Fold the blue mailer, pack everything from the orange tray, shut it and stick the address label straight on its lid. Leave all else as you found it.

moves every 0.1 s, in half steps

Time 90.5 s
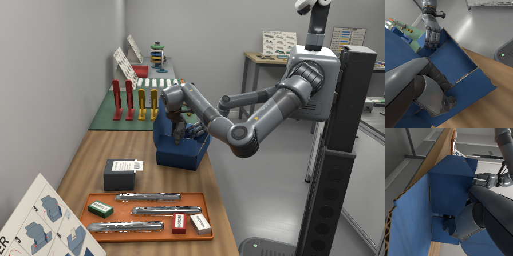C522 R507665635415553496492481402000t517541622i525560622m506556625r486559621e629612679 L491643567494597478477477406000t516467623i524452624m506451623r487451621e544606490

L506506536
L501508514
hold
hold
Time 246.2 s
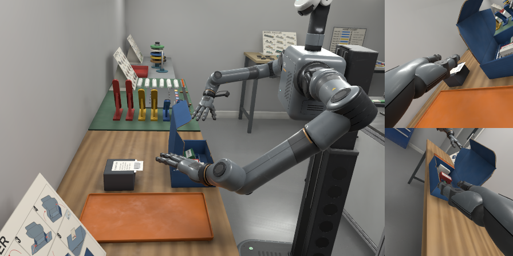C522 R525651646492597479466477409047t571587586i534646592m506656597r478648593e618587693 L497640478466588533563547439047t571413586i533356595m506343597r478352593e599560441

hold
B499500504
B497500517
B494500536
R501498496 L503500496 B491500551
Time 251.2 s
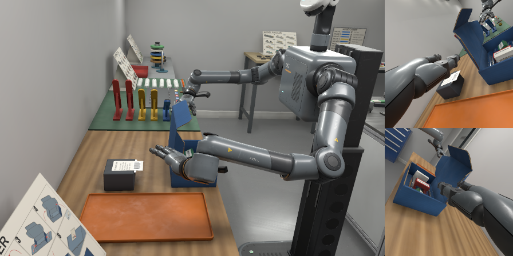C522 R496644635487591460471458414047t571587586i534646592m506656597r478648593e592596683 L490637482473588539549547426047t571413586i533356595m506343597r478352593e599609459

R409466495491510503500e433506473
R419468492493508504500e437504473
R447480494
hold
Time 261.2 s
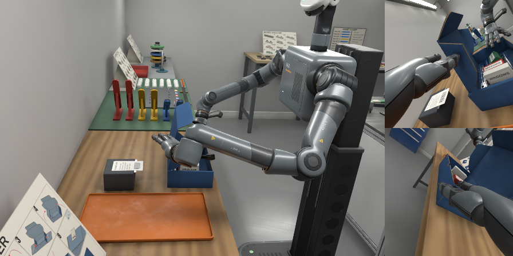C522 R518669613493597478479477405047t571587586i534646592m506656597r477650590e598598684 L486639508480589542536546419046t571413586i534355594m506344598r478353593e590613468

Rr501494507 L509502545500512500500
L507504544500508500500t500501500
Rr501495506 L500502542500506500500t501501500
L490500539500508500500t500501500
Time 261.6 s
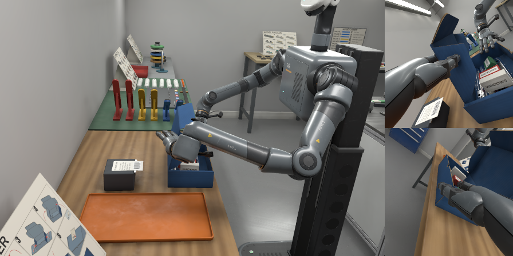C522 R518669613492597477479476405047t571587586i534646592m506656597r478648593e598598684 L488639517483589543530546417047t572414587i534355594m506344598r478353593e588614470

L481498536498508499500t500499500
Rr500496504 L477496533498508499500
Rr500496503 L483498522t498498499
L492500506t499499500
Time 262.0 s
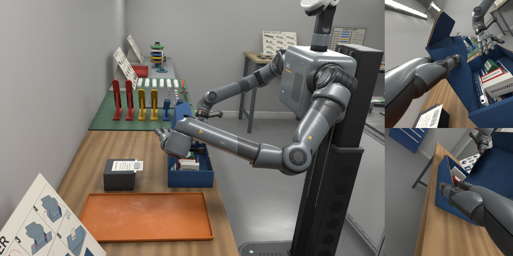C522 R518669613492597477479476405047t571587586i534646592m506656597r478647593e598598684 L484639523486589544525546415048t573414587i534355594m506344598r478353593e581612474

Rr500496503 L507502485500494500500
Rr500497502 L517504465500490500500t498499499i500499498
Rr500498501 L520504450498488501500t498499499
Rr500498500 L517502443498486499500i500498497
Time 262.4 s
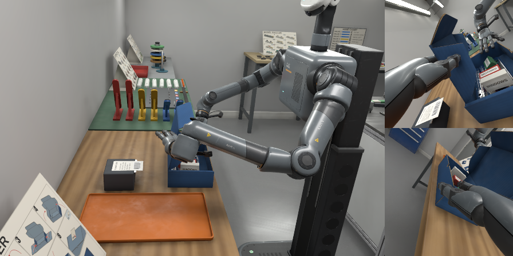C522 R518669613492597477479476405047t571587586i534646592m506656597r478648593e598598684 L487639517484589543529546416048t573414586i533356595m506344598r478353593e587614471

Rr500499500 L516502440500482500500t497498499i500497495
L512502445500480500500t498498500i500498497
Rr500498502 L506500466500486500500t500499500
Rr500498502
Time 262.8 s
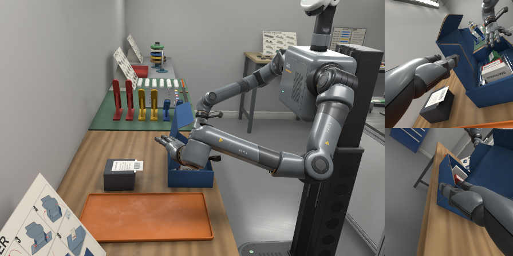C522 R519670614493597478479477405047t571587586i534646592m506656597r478648591e598598684 L490639506478589541540546421046t571413586i533356595m506344598r478353593e595615467

Rr500498502 L500500500
Ri500499501r500499503 Li500498497
R499498502
R499474510r500497504
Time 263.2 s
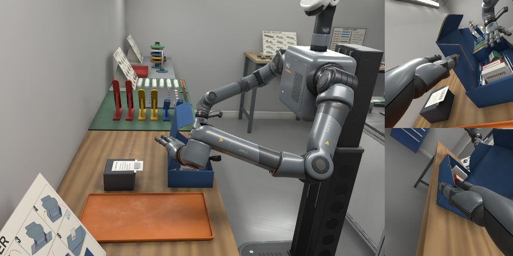C522 R519669614494597478479478405047t571587586i534645593m506656597r478648592e598597684 L490639506478589541540546421046t571413586i533357596m506344598r478353593e595615467

R497448522501500498500r500496505
R485438543491506503500r500499501
R474440563483512507500r500502498 L500500500
R466448577478514510500
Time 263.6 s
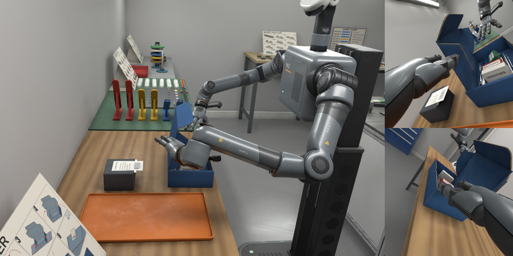C522 R515658622490596473475471407047t571587586i534645593m506656597r478646594e602592687 L490639506478589541540546421046t571413586i533357596m506344598r478353593e595615466

R458452581476514509500e519506500
R446456574474516509500e504514493
R434456559479516508500
R422458531489510503500
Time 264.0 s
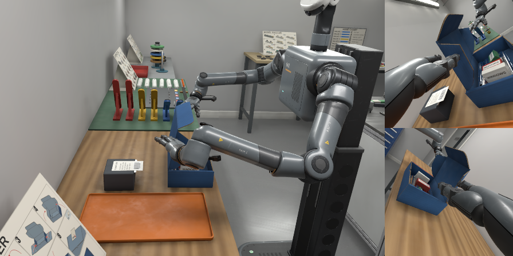C522 R502646638479588458467453418047t571587586i534645593m506656597r478647593e603595686 L490639506478589541540546421046t571413586i533357596m506344598r478353593e595615467

R411462502496506499500
R408464478499504496500
R415468462501504496500
R449480443e452498485
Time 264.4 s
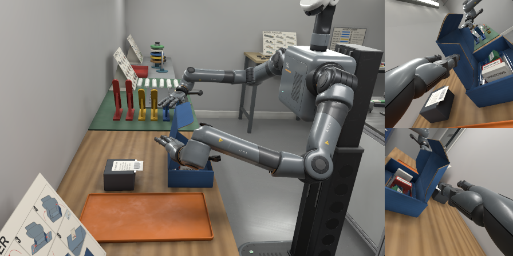C522 R485640634480588458464453419047t571587586i534645593m506656597r478647593e587596681 L490639506478589541540546421046t571413586i533357596m506344598r478353593e595615467

R482492428e479500494
R500498431500498500500e488504492
R504500439499492502500e486506490 L501498502500502500500
R504502447499488502500e481508486 L498500514500506500500
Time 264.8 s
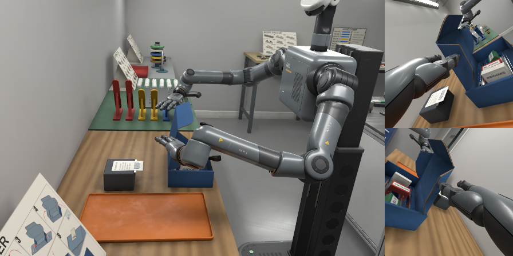C522 R483639620481589458466454418047t571587586i534645593m506656597r478647593e582596679 L490639506478589541539546420046t571413586i533357596m506344598r478353593e595615467

R502504453500484500500 L496502526500510500500
R505502456500482500500 L494502532500512500500
R509502457500482500500 L496500534500510500500
R511502455t500499500 L498498535i500497496
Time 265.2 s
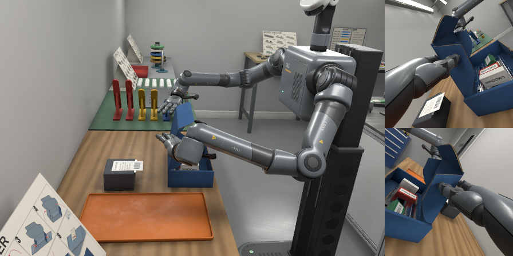C522 R484639609487588455478453414047t572587586i534645593m506656597r478647593e577599675 L489639513482589542533546418046t572413586i533357596m506344598r478353593e591614469

R513502456 L499500531500502500500i500496495
R511502472500500500500 L500500519t499500500
Rt498502499 Lt498499500
Rt499501500i500501499
Lt497498500i500500499
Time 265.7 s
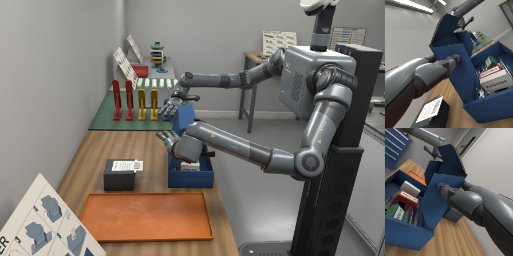C522 R485640604487588455478453414049t573585587i534646592m506656597r478647593e577600674 L489639516482589543532546417049t572414587i534353591m506344598r478353593e590615470

R503502497t498502499 L504500501
R517510499t497503499 L517508499t497498499i500501500
R532518499i500499501 L530518497t497497499i500499497
R540524500t497503499 L538524499
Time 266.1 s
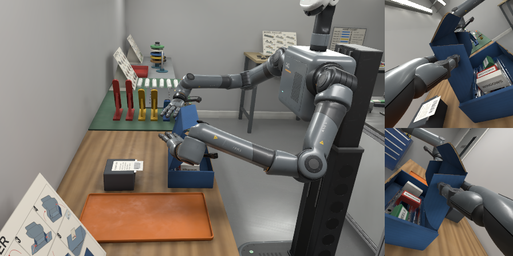C522 R488641604488588455478453415049t572586586i534647591m506656597r478647593e580600675 L491641516482589543532546418047t571414587i534355595m506344598r478353593e593616469

R540528500t497503499i500499501 L538528499t498498499i500498495
R537534501e529502513 L535534500i500498495
R533536502 L533536502i500497494
R520524502i500500501 L520524502i500497494
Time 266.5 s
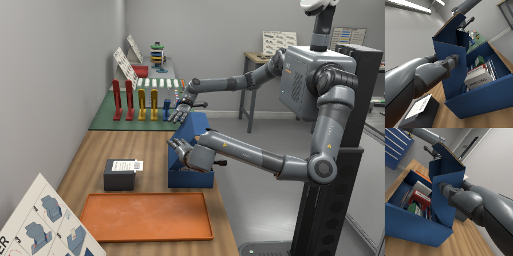C522 R496648604487588455478453415046t570588586i534646592m506656597r478647593e586601678 L499648516482589543533546418046t570412586i534354592m506344598r478353593e601619469

L508510500t500499500i500497494
R500502500 Lt501500500i500498495
Rt500501500i500499502 L500502500i500498495
R502504499 L502504501i500499495
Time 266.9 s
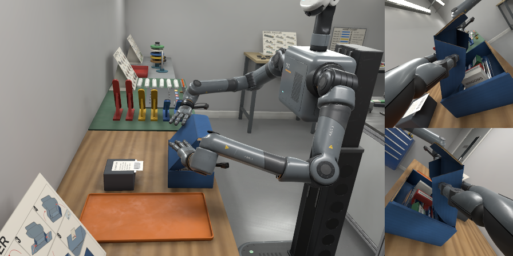C522 R497649604487588455478453415047t571588586i534647592m506656597r478647593e586602678 L500649516483589543533546418047t570412586i534352590m506344598r478353593e602619469

R513516500 L512516502
R523532501t498501500i500499501 L521530500t501501500i500500498e522504496
R527540502 L525536501i500502505
R525542501 L523536501t501501500
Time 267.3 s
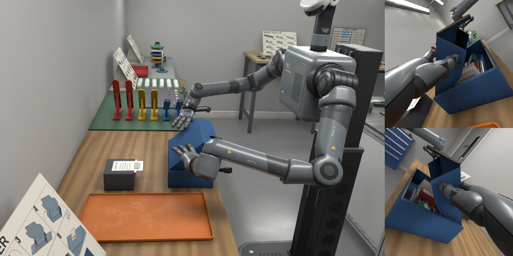C522 R501654605487588455478453415046t570588587i534645593m506656597r478647593e589603678 L504655516482589543533546417048t571412586i534351587m506344598r478353593e605620469

R515530500t500500499 L514522502t501501500i500503506
Ri500500499 L504508501
Li500502503
R500504500i500501498 L498502499t499500500
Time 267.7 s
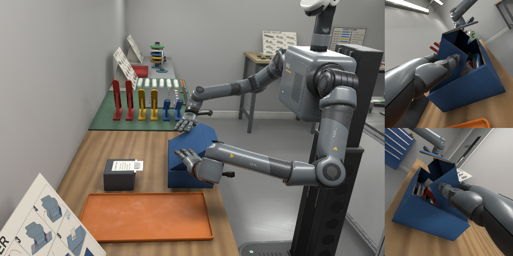C522 R503658605487588454478453415047t572586586i534645594m506656597r478647593e591605677 L506657517482589543532546417049t572414586i534354592m506344598r478353593e607621469

R501502502 L501496496t498499500
R503502511 L513466479494500498500i500502502
R500502519501500502500i500501497 L529434461489502497500t499499500
R491502516502498513500i500502497 L546420466485504495500t499499500i500500499
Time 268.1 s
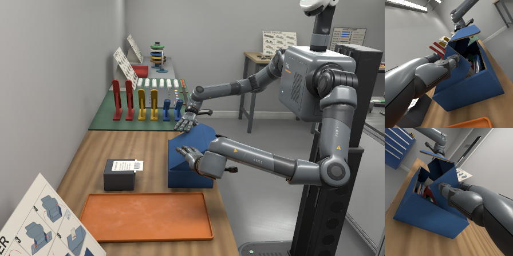C522 R503658607487588455478453414047t572587586i534645594m506656597r478647593e592604678 L509650512484591539532542415047t571413586i533356595m506344598r478353593e610618465

R479502506501494525500i500502496 L557424484487506494500i500499498
R470504501500494534500i500501496 L569444515493508496500
R466504500499498537500i500501497 L577464542497510497500i500499499
R471504499498500535500i500501496 L575476563499510498500
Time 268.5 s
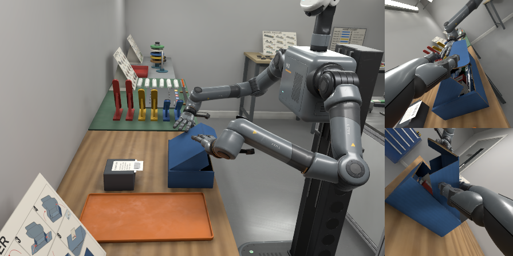C522 R497658607469583454492449414047t571587586i534646593m506656597r478647593e592609674 L523638514488593533529536411047t571413586i534355593m506344598r478353593e619614459

R475504501498500533500i500502495e505520483 L567484575498510499500t501500500
R479506500500500527500i500503494 L550494589
R482510499500502521500i500503494 L535502597
R490514497i500502494 L528508601501502498500
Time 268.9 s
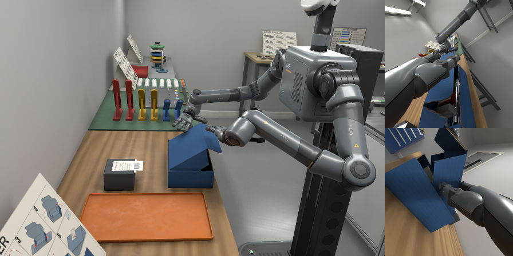C522 R491659607453574453503448415048t571587586i534648589m506656597r478647593e593613671 L535637533490594533525534409047t572413586i534354593m506344598r478353593e623616461

R497518497501500504500i500502495 L526510600
Ri500500498 L524512599498502499500
R502506499t501499501 L525518596e485532542
Ri500499502 L523532582498496501500
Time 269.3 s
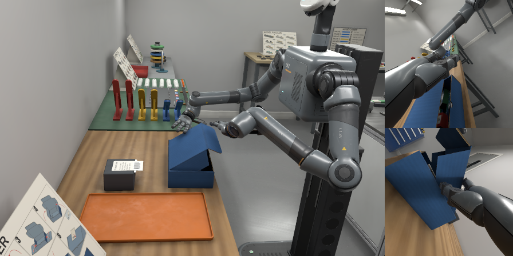C522 R491660607452574452503447415047t569589585i534649586m506656597r478647593e593614669 L540640554491595531524532409047t572413586i534354593m506344598r478353593e619621467

Rt503497502i500498504 L518540566498492499500
Ri500498505 L509526538
Rt504496502i500498504 L503510511
Ri500496506
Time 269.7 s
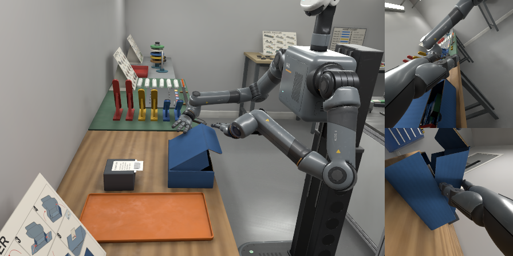C522 R491660607452574452503447415047t569589586i534650587m506656597r478647593e593614669 L543646564491595530527531409047t572413586i534354593m506344598r478353593e620625473

Rt505496501i499495507
Rt505495501i499496506 L498500499
Rt505495501i500496506
Rt506495501 L498500499
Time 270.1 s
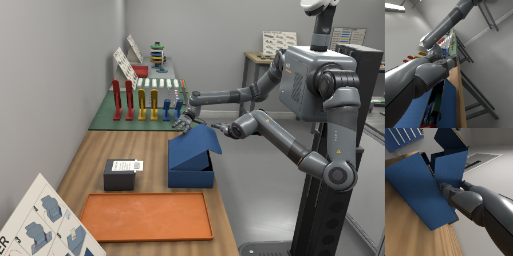C522 R491660607452573452503447415047t569588586i534647591m506656597r478647593e593614669 L543646563490595530527532409047t572413586i534354593m506344598r478353593e620625473

L496502499
Ri500497504
hold
Rt506495501
hold
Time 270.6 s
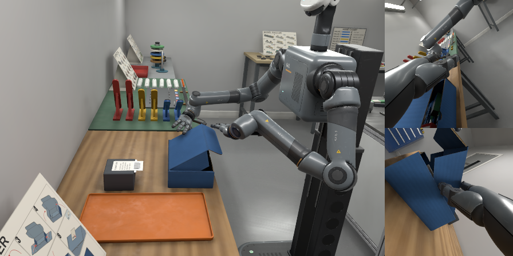C522 R491660607452573452503447415046t570588586i534646593m506656597r478647593e593614669 L542646563490595530527532409047t572413586i534354593m506344598r478353593e620625473

L502516501
Rt506494502 L508546502
L506554500498500499500
L497536497494500498500
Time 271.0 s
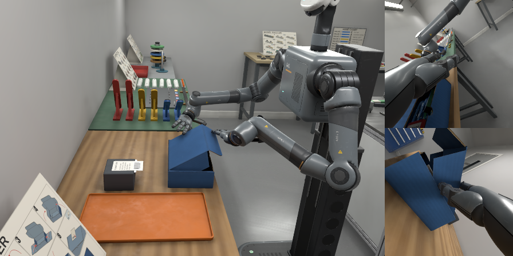C522 R491660607452573452503447415046t570588586i534645594m506656597r478647593e593614669 L544653563490595530527531409047t572413586i534354593m506344598r478352592e622625473

L487518496490500497500
Ri500499500 L483508495489500497500r500502503
Rt507493502 L481504494487500496500
Ri500501499 L480502496487498496500
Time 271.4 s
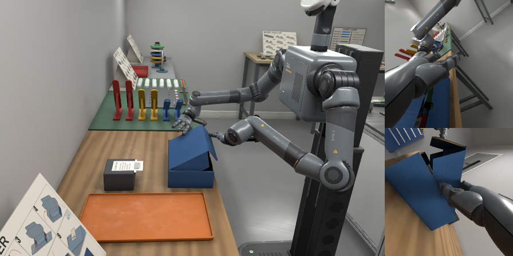C522 R491660607452574452503447415045t570588586i533643596m506656597r478647593e593614669 L541655562492597523527524407047t572413586i534354593m506344598r478352592e618625474

Rt508493502i500502498 L480504496489498497500r500502503
Ri500502498 L480506496491498495500
Rt508492502 L484506497493498496500
Ri500501499 L490504499r500502503
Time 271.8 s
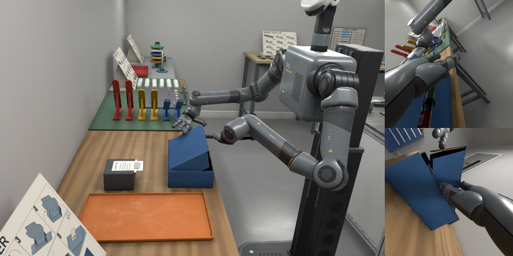C522 R491660607452574452503447415046t570588586i534646593m506656597r478647593e593614669 L538656561493598517527518405047t572413586i534354593m506344598r478352592e613625475

Rt509492502 L494504500497498497500
Lr500503503
hold
Rt509491502
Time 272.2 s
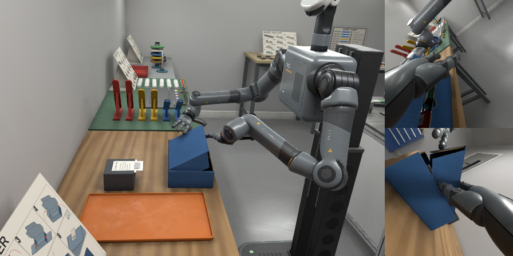C522 R491660607452574452503447415046t570588586i534646592m506656597r478647593e592614669 L538656561493598517527518405047t572413586i534354593m506344598r478352593e613625475

hold
R502514501503500490500 L498508499r500503504
R502520499503500476500t509491503 L500514500497496497500e509506511
R504524499506500468500 L500518500e512508510
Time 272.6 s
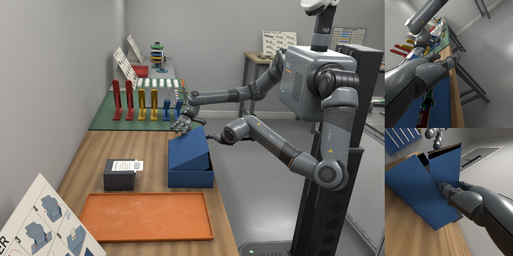C522 R491662607461579453496447415047t570588586i534646592m506656597r478647593e591613670 L538657561493598516527517405047t572413586i534354593m506344598r478353593e614626475

R508526500507498464500t509491503 L500518500499496498500e506504506
R510526501505498464500 L501518498
R510526501505500464500t510490502 L501518498
R512524502506500466500t510490502 L501518498
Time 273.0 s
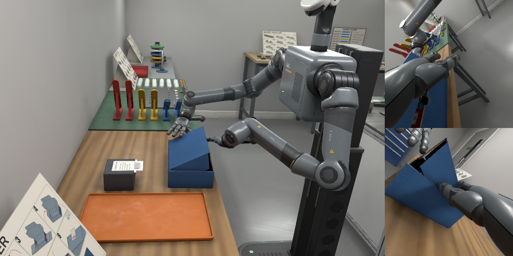C522 R494665607484588454482452414047t571587586i534646592m506656597r478647593e584610670 L539661561493598516528518406047t572413586i534354593m506344598r478353593e615626476

R512522502507498471500 L501518498
R521510506514498481500 L501514498r500502503
R536492511525498493500i500499501e514460542 L501508498
R546480514534498498500 L504502499499496498500
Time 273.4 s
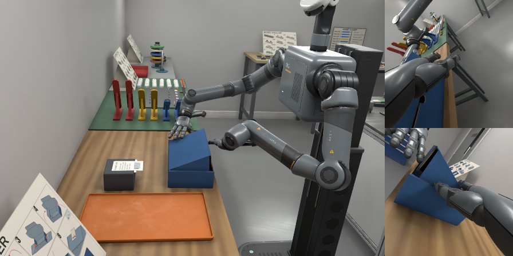C522 R498665608496592462477462410054t577582587i534648590m506656597r478647593e583605674 L539663561493599516528517405047t572413586i534354593m506344598r478354595e616626476

R552476514535496500500t500499501i500497504 L511498499
R553474512535496500500t494506499 L516494501r500499500
R551476511534496498500t492508498i499495508 L519492500r500498498
R539486510525494499500i499494508 L513492500r500497496
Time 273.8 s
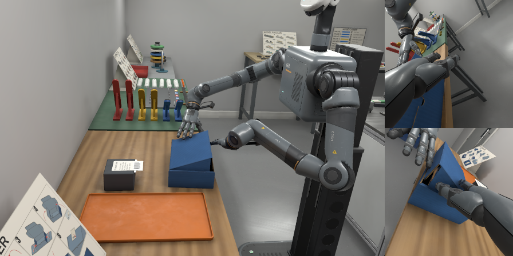C522 R508658612497599487477487404051t573585587i534649588m506656597r478647593e587592683 L544662561494599515528516405047t572413586i534354593m506344598r478356598e619626475

Ri499493509 Lr500496495
R510506501506496500500i499493509
Ri499493509 Lr499496494
R506506502
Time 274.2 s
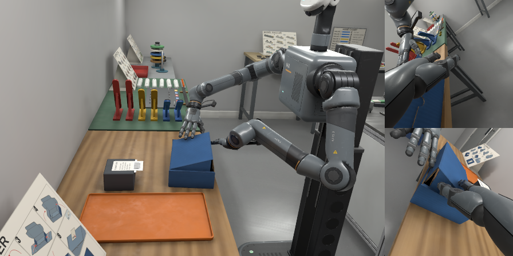C522 R509658613496599489478489403049t572587586i534648590m506656597r478647593e587590685 L544662561494599515528516405047t572413586i534354593m506344598r478354595e619626475

R506506502i499493509 Lr500496495
R518494501507502498500i499493509 Lr499495493
R535480500509508497500i499493509 L498498499
R546476499511506497500i499494508 L510492486500502500500
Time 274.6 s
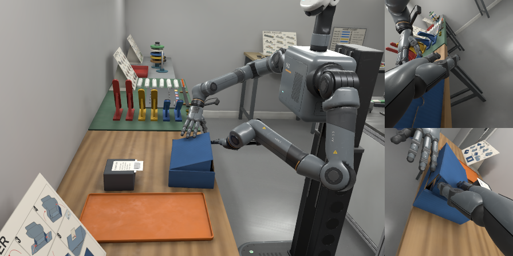C522 R513655613497600493473492404047t572587586i533644595m506656597r478647593e589587686 L544662561494599515528516405047t572413586i534354593m506344598r478351592e620626475

R549482496511502497500 L528486464500508500500
R541496496511500497500i500497504 L532482435501508498500r500501501
R528512496512498495500i500497503 L525478411r500503504e543456442
R516520496512498495500i500499501 L518476401
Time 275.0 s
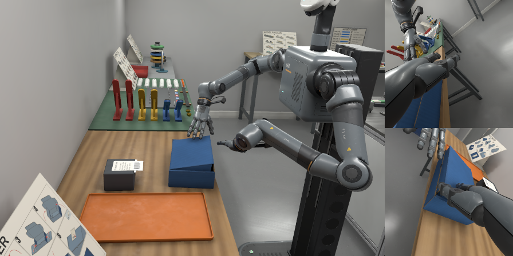C522 R520655612499600500472499404045t572587586i533641599m506656597r478647593e592582689 L550657546495599516524516404047t572413586i534354593m506344598r478352592e626619465

R509522499511498497500i500500499 L516476400
R507524498509498499500i500502497 L516476400
R506526495i500503495 L514476400e546440460
R503526497i501504494 L510476399502500501500e547446470
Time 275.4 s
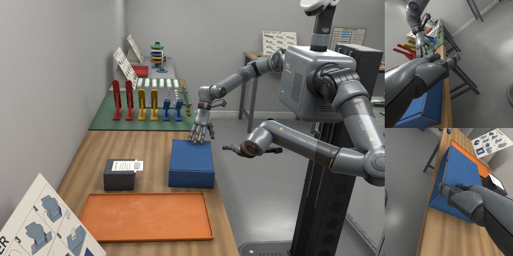C522 R521659612500600504473503404045t572587586i533641598m506656597r478647593e591585688 L553652527495599516524517404047t572413586i534354593m506344598r478353593e636606454

R501522498i501505493 L506476397504496501500e546452480
R502516501i501505492 L500474396506494500500e543462490
R502512501i501504493m500499502 L494474396508492500500
Ri501504493 L490476395508490502500
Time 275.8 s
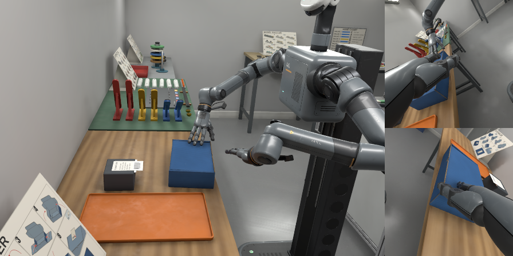C522 R521661612499600502473502404049t572587586i534645593m506659594r478648593e592587687 L553646506492598520527522406047t572413586i534354593m506344598r478353593e646598452

Ri501504492m500497505 L490476395508490502500
Ri501504492 L490474395510492501500
Ri500501498m500496506 L492474397510492501500
Ri500499502m500495506 L493482427506494500500
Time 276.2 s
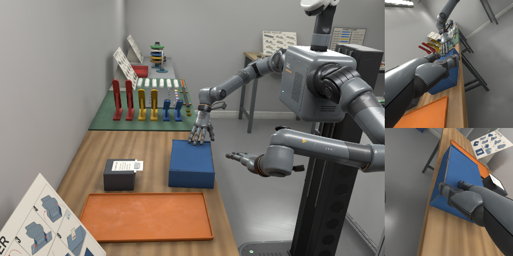C522 R521661612498600502473501404049t572587586i534647591m506659594r478648593e592587687 L552639482488595527533530410047t572413586i534354593m506344598r478353593e650597453

Rm500495507 L495494467502496499500
Rm500495507 L496500493500498500500
hold
Rm500494508
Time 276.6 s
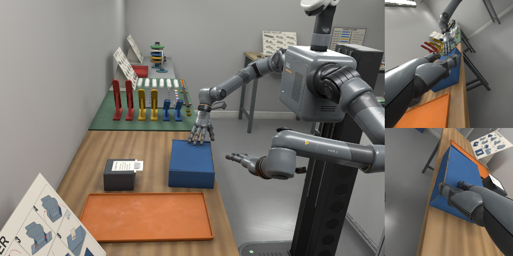C522 R521661612498600502473501404049t572587586i534646592m506658595r478648593e592587687 L551639480488595528534530411047t572413586i534354593m506344598r478353593e650597453

R501508498
R500512500m500494508
R496512507m500494508
R489512515m500493508
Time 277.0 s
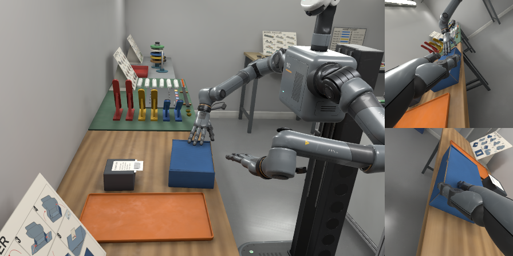C522 R521662612498600501474500404049t572587586i534646592m506658595r478648593e592587687 L552639480488595528534530411047t572413586i534354593m506344598r478353593e650597453

R479510529508498494500m500493509
R468508543507498496500m500491511
R461508551507498496500i500499501
R458508556507498496500m500490513
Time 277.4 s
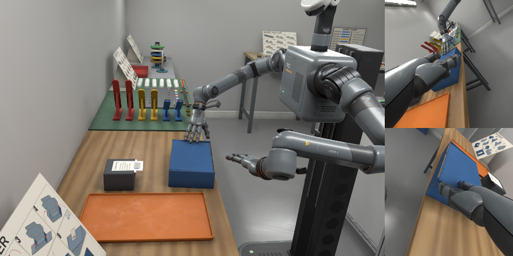C522 R515662618498600501477501403050t572587586i534647592m506659593r478648592e590586687 L552639479488595528534530411047t572413586i534354593m506344598r478353593e650597453

R459508559m500489513
R462508555507500496500m500488514r500499502
R469508547i500498503m500488514
R476508537507502496500i500498503m500488514
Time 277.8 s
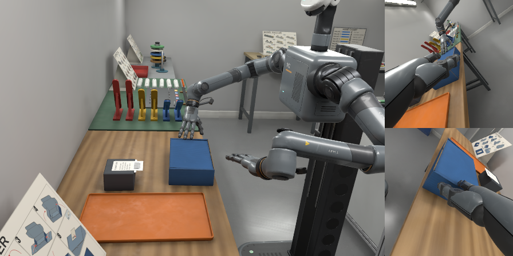C522 R508661628498600501480501402049t572587586i534647591m506658594r478648593e587586686 L551639479488595528534530411047t572413586i534354593m506344598r478353593e650597453

R484508524507502496500i500498503m500488515
Ri500498503m500487515
Rm500487515
Rm500487515
Ri500498502
